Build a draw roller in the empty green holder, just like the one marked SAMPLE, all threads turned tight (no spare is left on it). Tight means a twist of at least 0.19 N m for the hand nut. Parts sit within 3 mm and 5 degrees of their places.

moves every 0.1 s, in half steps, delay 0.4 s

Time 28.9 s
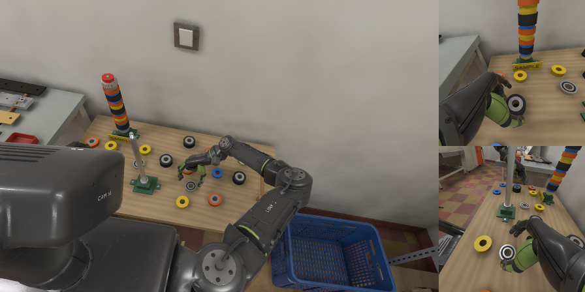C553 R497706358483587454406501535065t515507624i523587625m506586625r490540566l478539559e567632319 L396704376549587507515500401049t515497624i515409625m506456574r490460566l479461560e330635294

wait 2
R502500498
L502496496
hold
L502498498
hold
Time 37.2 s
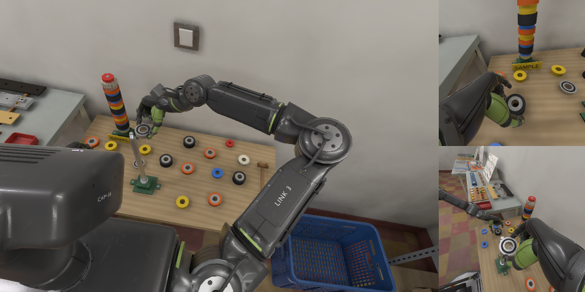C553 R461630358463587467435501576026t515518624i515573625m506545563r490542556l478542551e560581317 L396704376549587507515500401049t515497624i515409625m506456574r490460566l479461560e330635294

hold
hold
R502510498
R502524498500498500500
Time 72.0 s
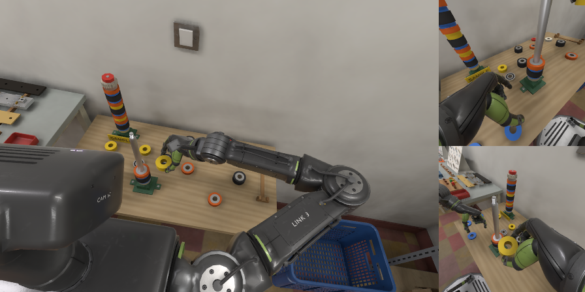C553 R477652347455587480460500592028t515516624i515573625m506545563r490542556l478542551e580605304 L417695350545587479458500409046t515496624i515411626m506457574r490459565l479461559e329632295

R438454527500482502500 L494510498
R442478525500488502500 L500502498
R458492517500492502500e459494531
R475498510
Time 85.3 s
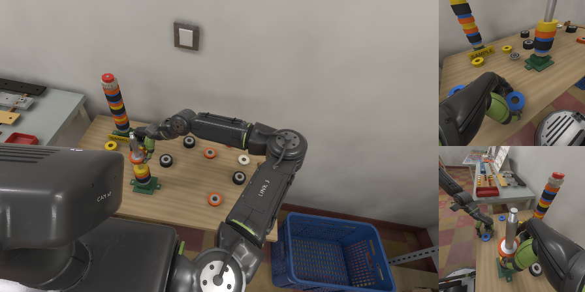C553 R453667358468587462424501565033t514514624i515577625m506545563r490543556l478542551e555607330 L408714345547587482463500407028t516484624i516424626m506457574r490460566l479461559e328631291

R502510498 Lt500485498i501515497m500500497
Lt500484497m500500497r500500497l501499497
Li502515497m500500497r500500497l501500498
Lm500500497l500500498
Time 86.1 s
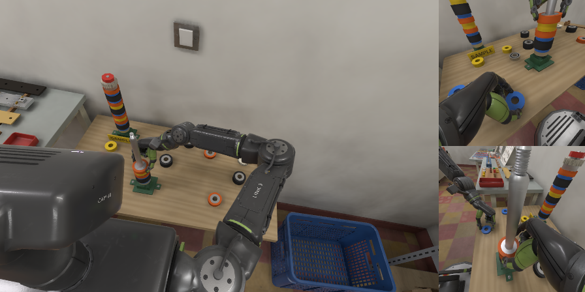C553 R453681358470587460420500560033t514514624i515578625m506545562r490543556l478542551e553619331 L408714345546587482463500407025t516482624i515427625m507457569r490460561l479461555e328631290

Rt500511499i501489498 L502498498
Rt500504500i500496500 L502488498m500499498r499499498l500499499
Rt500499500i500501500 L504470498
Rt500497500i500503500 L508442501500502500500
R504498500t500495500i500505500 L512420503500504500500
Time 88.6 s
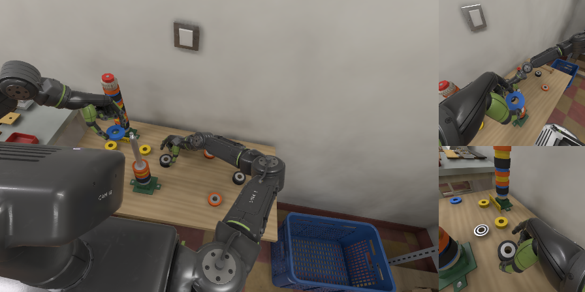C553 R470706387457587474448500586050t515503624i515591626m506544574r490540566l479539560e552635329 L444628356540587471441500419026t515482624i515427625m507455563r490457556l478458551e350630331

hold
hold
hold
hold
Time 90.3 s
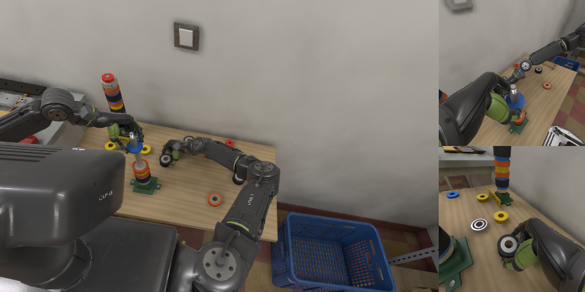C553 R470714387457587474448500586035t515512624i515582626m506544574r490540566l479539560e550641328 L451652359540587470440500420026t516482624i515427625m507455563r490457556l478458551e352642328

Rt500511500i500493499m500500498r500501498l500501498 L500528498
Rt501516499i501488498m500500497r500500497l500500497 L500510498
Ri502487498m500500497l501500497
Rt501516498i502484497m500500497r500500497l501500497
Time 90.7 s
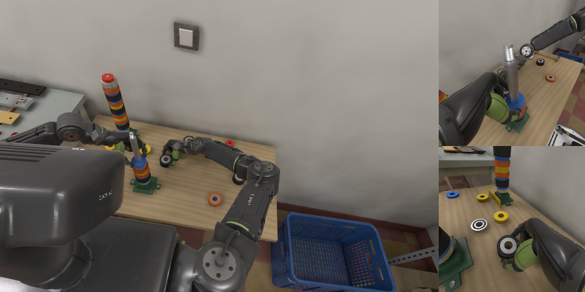C553 R470714387457587474448500586036t515509624i515577626m506544574r490540566l479539560e550641328 L451672359540587470440500420026t516482624i515427625m507455563r490457556l478458551e350649322

Rm500500497r500500497
Rm500500497l500500498
Rm500500497r500500497l500500498 L502500498
hold
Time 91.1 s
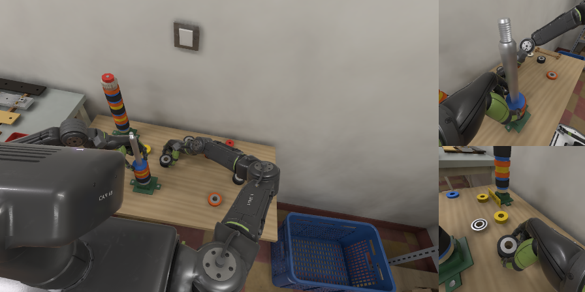C553 R470714387458587474448500585033t515513625i515577625m506544571r490540563l479539557e550641328 L451676359540587470440500420026t516482624i516427625m507455563r490457556l478458551e350650321

Rm500500497r500501497l500501498
hold
R500496498m500500497r499501498l500501498 Lt502489498i501511498
R500486498 L500498498t500496500i500504500
R500472498e506476504 Lt500501500i500499500
R500448498m500501499r500502499l500501499e511458507 Lt499503500i500497500
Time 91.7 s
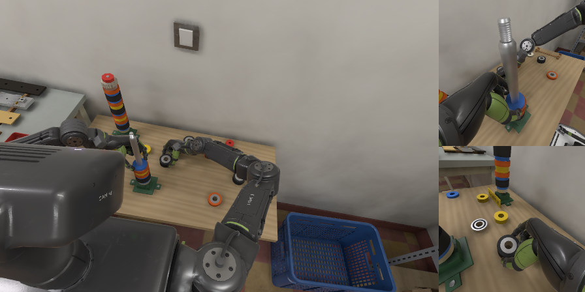C553 R470714387458587474448500586032t515513625i515577625m506544566r491540558l479540553e550641328 L451676359540587470440500420026t516482624i516427625m507455563r490457556l478458551e350650321

R500426496500498500500e515444507 L500498500t500505500i500495500
R499408492 L492494505t499512500i500486500m500501505r500502504l500502503
R497398490500498500500 L479488514500498500500t500509500i500489500m500502507r500501503l501503505
R495396488500496500500 L464470527500492500500m500501508r500502507l501503505
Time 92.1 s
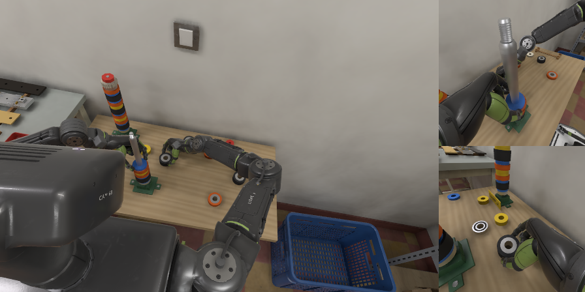C553 R469710386458587474448500586032t515513625i515577625m506544563r490541557l479541551e551638329 L451676359540587470440500420029t516484624i515425626m507455563r490457556l478458551e350650321

R495396486e514438497 L451450536500484500500t500501500m500500506r500501504l501501504
R493396485500496500500e513440493 L445432540502476500500m500500504r500500504l500500504
R493396483500494500500e509444493 L447420538500468500500t499499500m500500503r500500502
R493394485500494502500e507450493 L455420534500464500500r500500502
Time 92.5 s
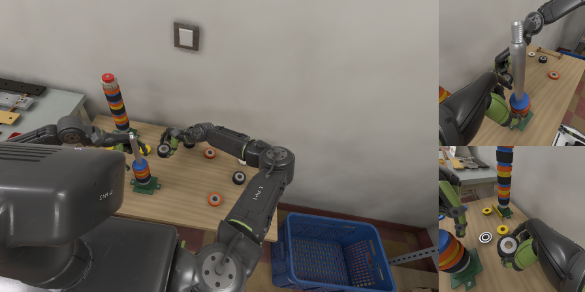C553 R469690385458587474447500585033t515513625i515577625m506545563r490543556l478542551e555625330 L448674361540587470441499419044t516494624i515413626m507457568r490458559l478460554e349649320

R493396483498496502500e505450490 L461430531500462500500
R495394484500496500500 L466440527500462500500r500500502l501500501
R494396481500494500500 L468454523500462500500r500501501
R492398479 L472466522502462500500r500501501
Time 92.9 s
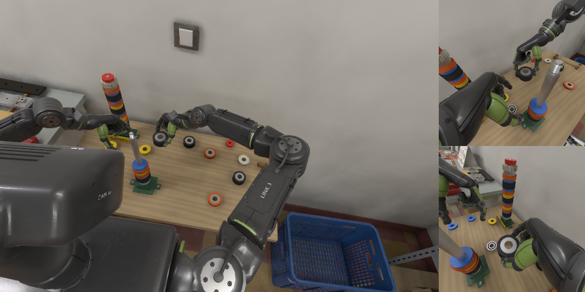C553 R467668383459587473444500583033t515513625i515577625m506545563r490543556l478542551e558611328 L437659371546587479459500409044t515494624i515413626m506457574r490459564l478461559e343641318

R488402475498496500500e495456492 L474480522500462502500
R483410464500494500500e493452489 L476496522500462502500
R478422454e495456488 L476512520500462500500
R473444444500496500500e497464488 L476530518500462500500
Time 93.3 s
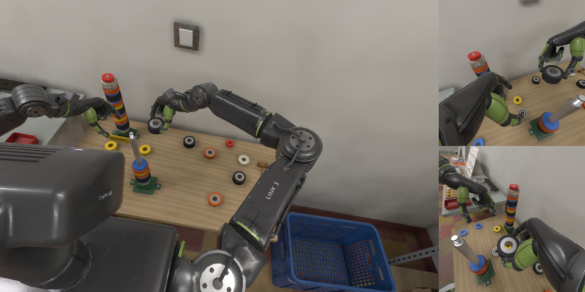C553 R466646379459587471442500581033t515513625i515576625m506545563r490543556l478542551e559600326 L429648377550586493486500401044t515494624i515412626m506456574r490459566l479461560e341635318

R471466439500496500500e497468488 L474544520500462500500
R471490439e497476490 L476560520500462502500
R475502444500498502500e499484492 L476572522500462502500
R481506458e498490496 L478584522502462500500
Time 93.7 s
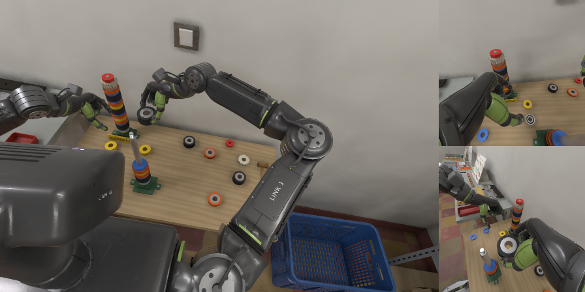C553 R462628372460587470440500580033t515513625i515577625m506545563r490543556l478542551e558590323 L423649383550586507515500401044t515494624i515412626m506456574r490460566l479461560e341635318

R490506475e498494500 L476594522502462500500
R497504488e498498502 L476598520500464502500
Re498500502 L476600522500464502500
L476602522500466500500
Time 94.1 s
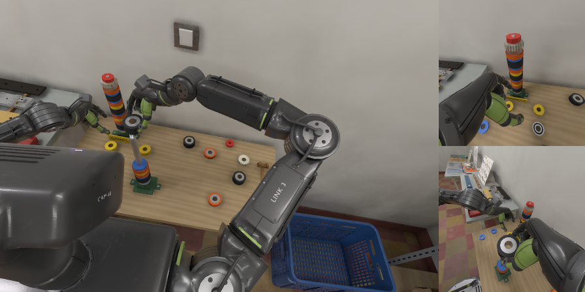C553 R455627359461587469438500578033t515513625i515576625m506545563r490543556l478542551e558585320 L417663389546586521543500410044t515494624i515412626m506456574r490460566l479461560e342640318

L476598520500468500500
L478584518500474502500
L481568516500478502500
L485544513502484500500e516518503
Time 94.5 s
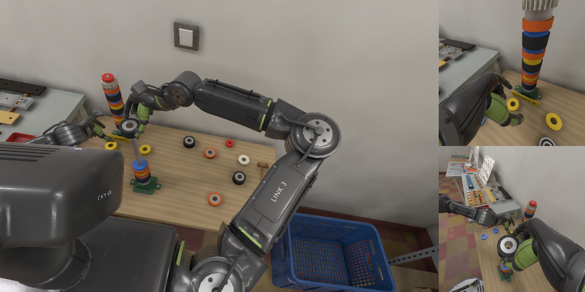C553 R454628358461587469438500578033t515513625i515576625m506545563r490543556l478542551e558584320 L412685395538586533566500425044t515494624i515412626m506456574r490460566l479461560e346650316

L491524509502490500500
L496508504
hold
L500498498
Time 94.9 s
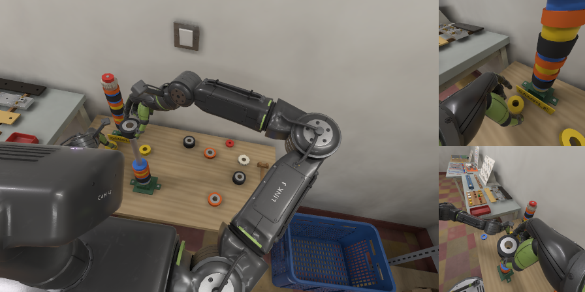C553 R454628358461587469438500578033t515513625i515576625m506545563r490543556l478542551e558584320 L407703400531587539579499438044t515494624i515412626m506456574r490460566l479461560e352659316

hold
R500498498 Lt500495500i499504500
R498504502 L500504498
R494512503 L500514498t500495500i500504500
R496526502500496500500 L502526498t500496500i500504500
R498538500500490500500 L502532498i500504500
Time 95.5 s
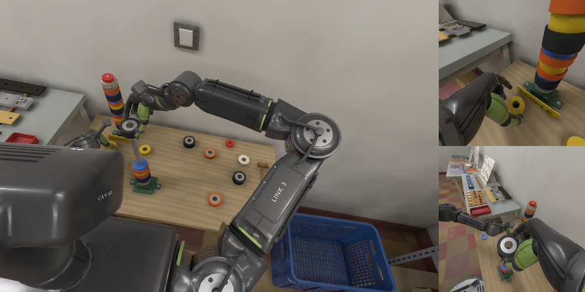C553 R454628358461587469438500578033t515513625i515576625m506545563r490543556l478542551e558584320 L406705401530586540580500440044t515494624i515412626m506456574r490460566l479461560e353660316

R500546500500486500500 L502526498t500497500i500505500
R500554500500482500500e494544522 L502514498t500497500i500505500
R500574500500476500500e490560527 L500506498t500496500i500505500
R498592500500472500500e487580531 Lt500496500i500506500
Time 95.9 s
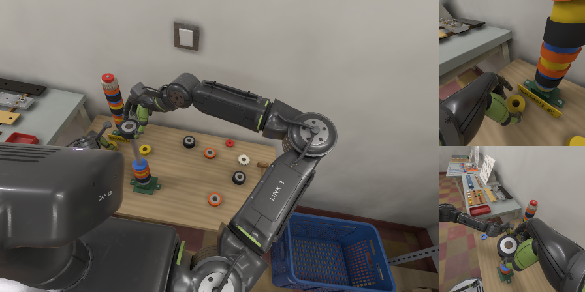C553 R453631358461587469437500578033t515513625i515576625m506545563r490543556l478542551e557585322 L405708401530586540580500440036t515488624i515417626m506456574r490460566l479461560e354661315

R498602500500470500500i501485498e481588531 Lt500496500i500506500
R498600500500470500500e482584523 Lt501500500i500502500
R498588498502474500500e478572518 Lt501494500i501506499m500500499r500500499l500500499
R498570498502480500500e479558512 Lt501489499i502511498m500500497r500500497l500500497
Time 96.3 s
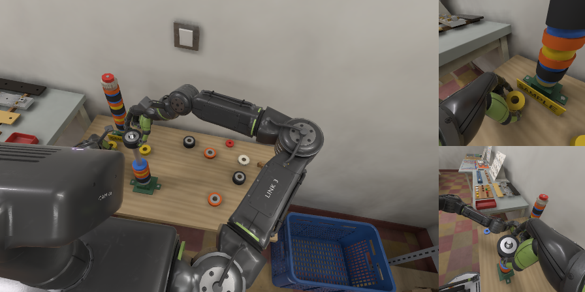C553 R453644359466587463427500568033t515513625i515577625m506545563r490543556l478542551e556596327 L406713401530586540580500440029t515485624i515423626m506456574r490460566l479461560e355663315

R500548498500488500500e483538509 Lt501485498i502514497
R502528496500492500500 Lm500500497r500500497l501500497
R502510498 Lt500484497i501515497m500500497r500500497l501499497
Lm500500497
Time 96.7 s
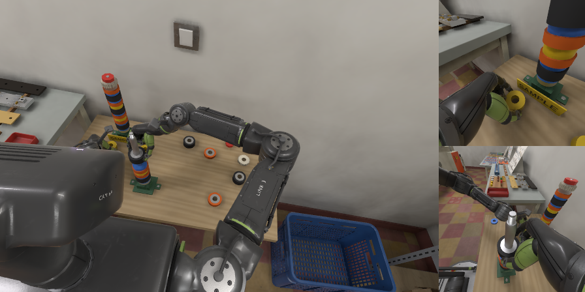C553 R452666358475586457414500550033t515513624i515577626m506545563r490543556l478542551e552614332 L406713401530586540580500440027t515484624i515426626m507456574r490460566l479461560e355663315

Lm500500497r500500497l500500498
Lt501485497m500500497r500499497l500500498
hold
Li502516497m500500497r500499498l500499498
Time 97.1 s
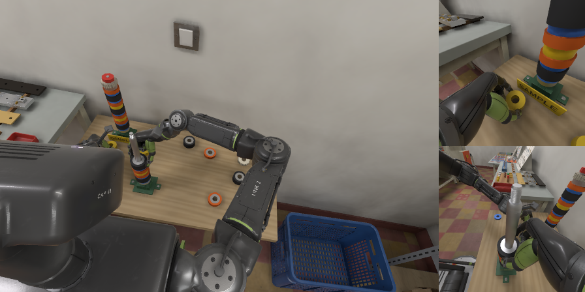C553 R452673358478586455410500544033t515513624i515577626m506545563r490543556l478542551e550619333 L405713401530586540580500440025t515482625i515427625m507456570r490460562l479461556e355663315

hold
hold
R500498498t500507499i501492499 L502484498500502500500m500499498r499499499l500499499
Rt501500500i500499500 L502468496500504500500
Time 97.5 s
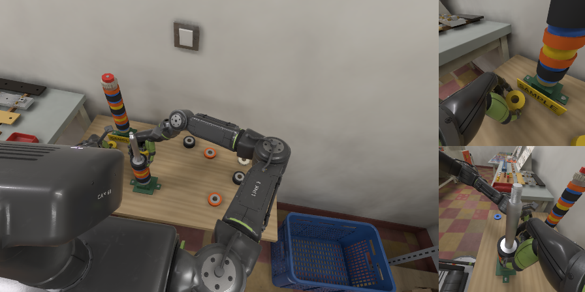C553 R452673358478587455410500544033t515513624i515577626m506545563r490543556l478542551e550619333 L405713401530586540580500440025t515482624i515427625m507456566r490459558l479460553e355663315

Rt500498500i500502500 L507444493500510500500
R502498498t500497500i500505500 L513422487500516500500r500499499
R507496507t500491500i500512500m500499503r500499502l500499501 L520406482500524500500e467458505
R514496519t500489500i500513500m500499507r500497503l500498505 L528400474500530500500e465450507
R527496532500502500500t500494500i500508500m500498507r500498506l500499504 L533400471500534500500
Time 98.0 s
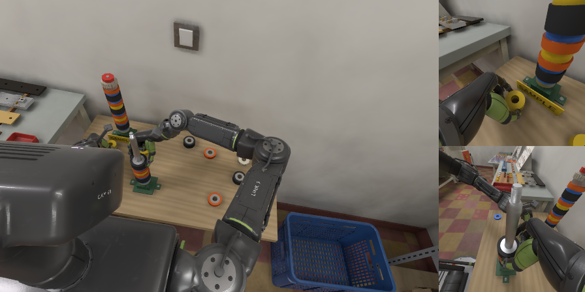C553 R452673358478587455410500544034t515512624i515577626m506545563r490543556l478542551e550619333 L406710400531586540579500439026t515482624i515427626m507455563r490458557l478458551e354662315

R539498539500504500500t500499500m500500506r500499504l501498504 L537400467500538500500
R548506528500506500500m500500505l501499504 L539404465500538500500
R553512508500510500500r500500502l501499504e536504479 L539406465500538500500
R560520481500516500500r500500502e557496465 L539408465500538500500
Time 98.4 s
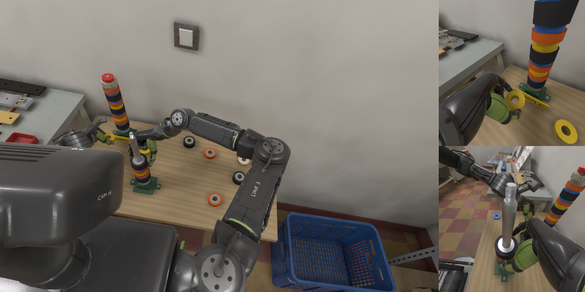C553 R453673361478587455410500544047t515504625i515588626m506544566r490541558l478540552e550620333 L410691396537586534568500427026t515482624i515427626m507455563r490458556l478458551e347653316

R568526457502520500500r500500502 L539408465500538500500
R573534442500522500500m500500501r500500502 L541412463500540500500
R574536436500522500500r500500502 L541410465500538498500
R577538440500522500500e570498426 L541412465498538498500
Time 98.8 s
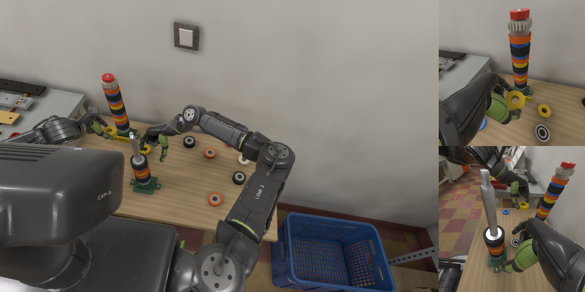C553 R463674367476586456413500549050t515502625i515591626m506543573r490540562l479539558e555622330 L418671389544587523545500411026t515482624i515427626m507455563r490458556l478458551e343644316

R582538451500522500500 L543416461498538500500e510468529
R587538463500522500500 L545420460500538500500
R591538471498520500500 L550424458500538500500
R592540480498520500500 L554434452500538500500
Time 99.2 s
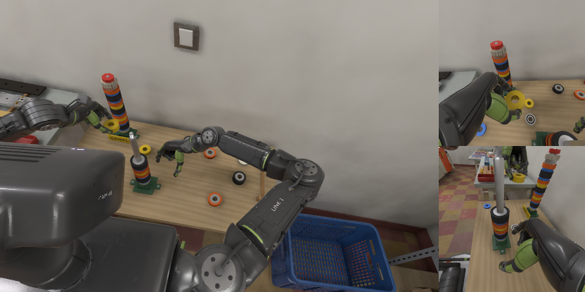C553 R478682356469587461422500562049t515502625i515591626m506543574r490540565l479539559e571622317 L426652380549587510518501402026t515482624i515427626m507455563r490458556l478458551e342637319

R593542488500520500500 L557444446500536500500
R591544493500518500500 L555464446498532500500
R585546495500514500500 L550480452498524498500
R569542496500512500500 L535492465500516498500
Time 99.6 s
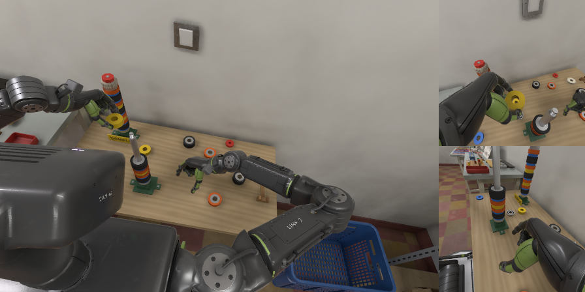C553 R496690347463586466433500574049t515502625i515591626m506543574r490540565l479539559e584623299 L436635371549587495490500401026t515482624i515427626m507455563r490458556l478458551e346630326

R550538496500510498500 L520498480500510500500
R532528497500506498500 L509500489
R518516497
R506506499
